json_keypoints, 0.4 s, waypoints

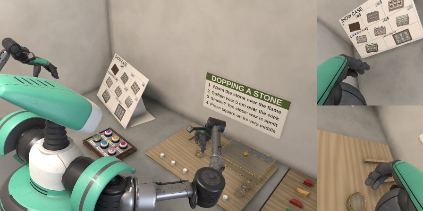R 642 -203 67, 0 0 -100, 71 70 0, 49, tips 15 15 124, 24 78 125, 7 79 125, -10 40 66, -21 39 60. L 331 463 325, 0 0 -100, -100 0 0, 96, tips 15 12 123, 21 -106 124, 4 -106 125, -13 -107 122, -28 -104 102. Base. Camera -309 -637 932, 69 49 -53, 59 -81 1
{"right": {"points": [642.6, -203.2, 186.6, 617.7, -227.3, 66.7, 666.8, -179.2, 66.5], "thumb": [15.2, 14.7, 124.5], "index": [24.2, 78.2, 125.3], "middle": [6.7, 78.6, 124.9], "ring": [-9.6, 40.3, 65.8], "little": [-21.0, 39.1, 59.8]}, "left": {"points": [331.3, 462.6, 444.9, 273.3, 462.5, 324.9, 389.3, 462.5, 324.9], "thumb": [15.0, 12.0, 123.1], "index": [21.1, -105.7, 124.2], "middle": [4.0, -106.2, 125.3], "ring": [-12.6, -106.9, 121.5], "little": [-28.2, -104.4, 102.2]}, "base": [0.0, 0.0, 0.000]}

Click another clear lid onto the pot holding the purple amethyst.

{"right": {"points": [642.2, -203.9, 157.9, 618.5, -227.0, 38.0, 665.2, -181.2, 37.9], "thumb": [15.2, 17.7, 124.5], "index": [23.2, 75.2, 125.3], "middle": [6.7, 76.6, 124.8], "ring": [-9.6, 40.6, 65.4], "little": [-20.8, 39.1, 60.0]}, "left": {"points": [331.4, 462.8, 444.7, 273.4, 462.7, 324.7, 389.4, 462.6, 324.7]}, "base": [0.0, -0.1, 0.000]}
